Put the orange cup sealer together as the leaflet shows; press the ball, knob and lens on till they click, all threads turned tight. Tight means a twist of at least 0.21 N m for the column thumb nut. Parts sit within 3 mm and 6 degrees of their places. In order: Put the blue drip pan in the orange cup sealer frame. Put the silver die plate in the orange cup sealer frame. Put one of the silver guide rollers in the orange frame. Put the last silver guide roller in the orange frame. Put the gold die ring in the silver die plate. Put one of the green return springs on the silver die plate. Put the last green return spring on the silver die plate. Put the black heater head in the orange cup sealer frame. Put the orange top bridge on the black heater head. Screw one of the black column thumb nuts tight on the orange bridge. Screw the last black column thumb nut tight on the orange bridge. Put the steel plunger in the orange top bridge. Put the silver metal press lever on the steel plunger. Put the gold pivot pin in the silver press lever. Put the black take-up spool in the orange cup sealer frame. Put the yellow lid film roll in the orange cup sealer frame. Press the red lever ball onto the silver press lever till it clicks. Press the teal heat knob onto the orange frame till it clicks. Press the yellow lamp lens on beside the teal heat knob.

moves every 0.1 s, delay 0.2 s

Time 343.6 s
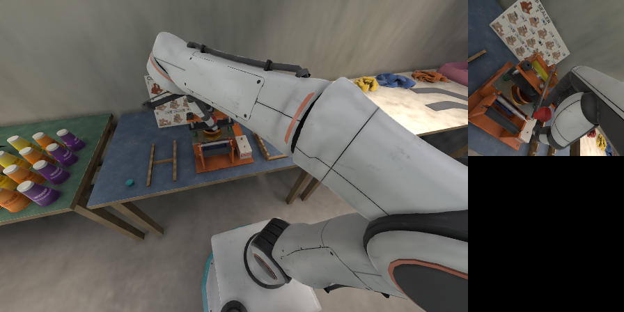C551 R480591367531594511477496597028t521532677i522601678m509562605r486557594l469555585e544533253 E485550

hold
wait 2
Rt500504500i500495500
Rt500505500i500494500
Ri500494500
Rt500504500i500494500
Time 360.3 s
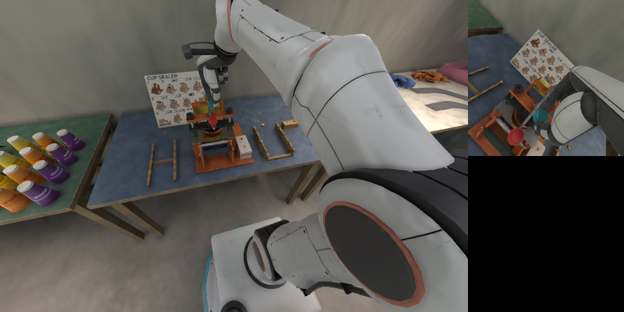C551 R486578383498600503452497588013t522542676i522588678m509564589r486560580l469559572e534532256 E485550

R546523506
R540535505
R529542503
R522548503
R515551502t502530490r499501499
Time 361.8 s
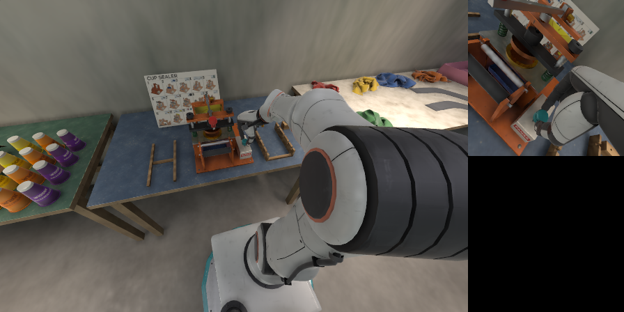C551 R515636386499600502452498588013t521542676i522588678m509564589r485561579l469559572e531532264 E485550

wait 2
R500500500
R499502499
R499504499
R500505499
R500505498
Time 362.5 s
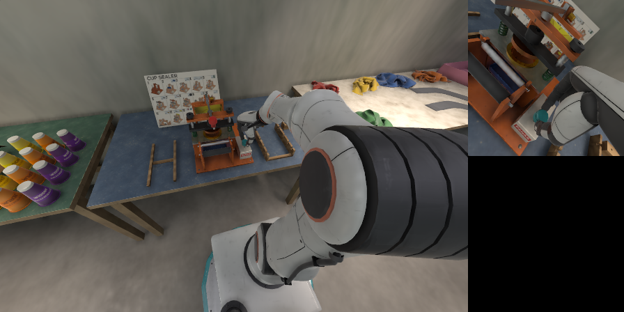C551 R515636386499600502452498588013t521542676i522588678m509564589r485561579l469559572e531532264 E485550

R500504498
R500504499
R501504500
R501504500
R500500500
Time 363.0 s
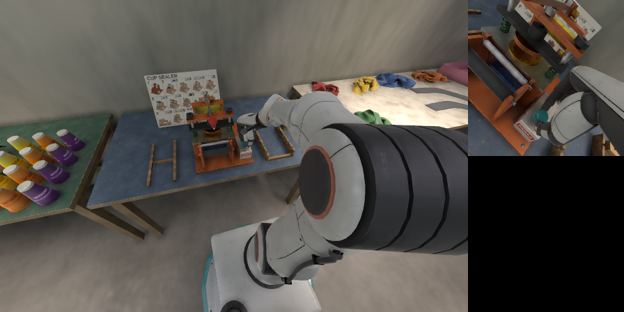C551 R514639386499600502452498588013t521542676i522588678m509564589r485561579l469559572e531532265 E485550

hold
hold
hold
hold
hold
hold
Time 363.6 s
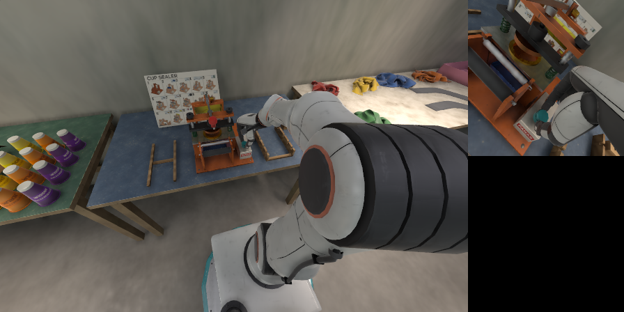C551 R514639386499600502452498588013t521542676i522588678m509564589r485561579l469559572e531532265 E485550

R501501499
R502503499500500501500
R502505500
R502507499
R501505499
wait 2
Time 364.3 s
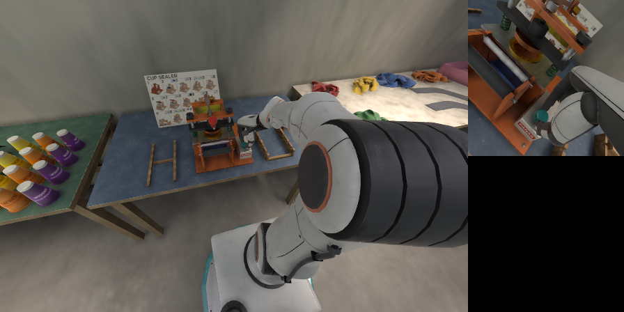C551 R515641386498600502452497588013t521542676i522588678m509564589r485561579l469559572e531532266 E485550

hold
R500502499
R500504499
R501505499
R501506499t504530489i505471489
R500506499
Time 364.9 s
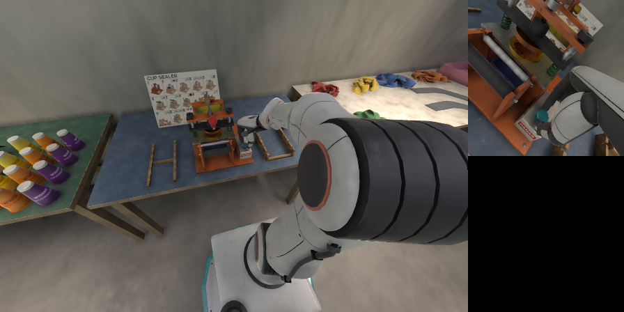C551 R515642386498600502452497588013t521542676i522588678m509564589r485561579l469559572e531532266 E485550

R500507499
hold
R500507499
hold
hold
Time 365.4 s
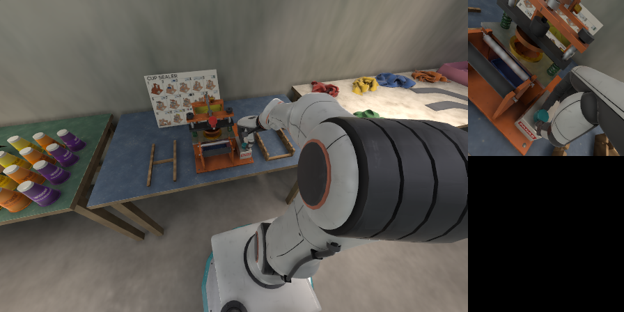C551 R515642386498600503452497588012t521542675i522588678m509564589r485561579l469559572e531531267 E485550

hold
R501506499
R501505499
R501503499
R500502499
R500501499
R501499499
